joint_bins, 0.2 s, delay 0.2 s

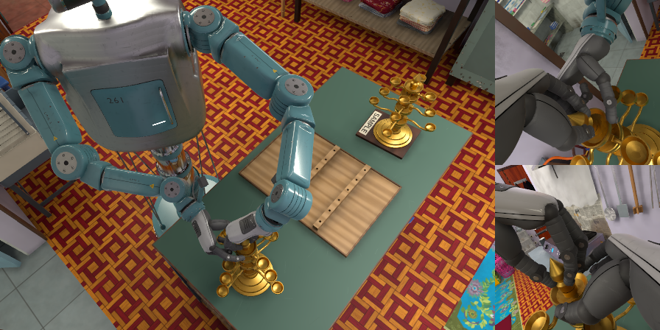R joints 57 -10 -81 61 -11 -39 146, 540 241 1075, 25 87 -42, 96 -28 0, 33, tips 15 13 124, 14 79 125, 6 45 62. L joints 76 41 -69 62 110 -77 -69, 542 249 1099, 1 -2 -100, -11 99 -2, 12, tips 17 -31 124, 25 -56 125, 7 -60 125. Torso joints 446. Base. Camera 865 263 1939, -54 3 -84, 15 99 -7

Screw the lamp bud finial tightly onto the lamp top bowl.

128 128 128 129 128 127 128 48 128 128 128 128 128 128 128 128 128 125 139 129 150 122 144 157 34 131 141 132 130 123 130 128 121 130 128 128 128 128
